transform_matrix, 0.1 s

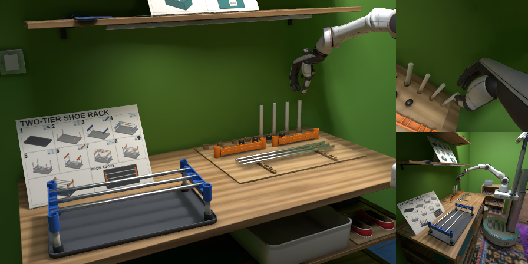R 926 -64 226, 13 0 -99, 99 0 13, 28, tips 22 42 177, 34 92 178, 9 91 178, -14 57 94, -30 55 85. Base. Camera -601 1107 602, 88 -38 -29, -40 -91 -4
matrix: 0.001 0.991 0.131 0.926 1.000 -0.002 0.003 -0.064 0.003 0.131 -0.991 0.226; gripper: 0.028; thumb: 0.022 0.042 0.177; index: 0.034 0.092 0.178; middle: 0.009 0.091 0.178; ring: -0.014 0.057 0.094; little: -0.030 0.055 0.085
base: 0.000 0.000 0.000

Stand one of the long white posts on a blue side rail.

matrix: -0.003 0.990 0.141 0.941 1.000 0.003 -0.001 -0.082 -0.001 0.141 -0.990 0.207; middle: 0.009 0.092 0.178; ring: -0.014 0.057 0.093
